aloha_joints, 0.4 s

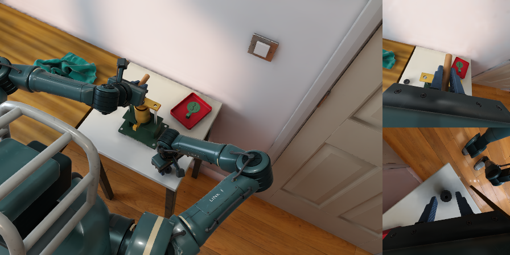R joints 93 34 -122 109 -98 61 -162, 394 -143 33, -1 -1 -100, -85 52 0, 45. L joints 92 22 -87 111 -137 85 82, 529 4 284, 76 -12 -63, -15 -99 1, 17. Torso joints 413. Base. Camera -45 -272 1138, 49 8 -87, 30 -95 9
[1.601, 0.386, -1.510, 1.938, -2.392, 1.478, 1.428, 0.15, 1.617, 0.601, -2.124, 1.907, -1.713, 1.070, -2.830, 0.41, 0.413, 0.000, 0.000, 0.000]

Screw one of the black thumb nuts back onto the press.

[1.580, 0.391, -1.525, 1.946, -2.424, 1.466, 1.440, 0.01, 1.584, 0.587, -2.135, 1.881, -1.742, 1.047, -2.837, 0.41, 0.413, 0.000, 0.000, 0.000]
